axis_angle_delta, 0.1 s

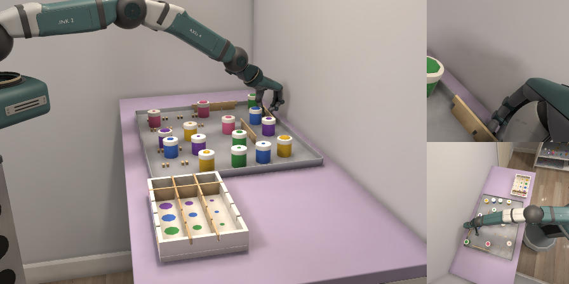R 749 -405 33, 17 -1 -99, 78 -61 14, 10, tips 15 18 125, 20 45 119, 5 42 112. Base. Camera -596 -1022 504, 79 49 -37, 52 -85 -2

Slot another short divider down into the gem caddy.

position: 0.0 0.0 0.0; gripper: 0.8; thumb: -0.1 0.4 0.0; index: 0.0 0.0 0.0; middle: 0.0 0.0 0.0
base: 0.0 0.0 0.0
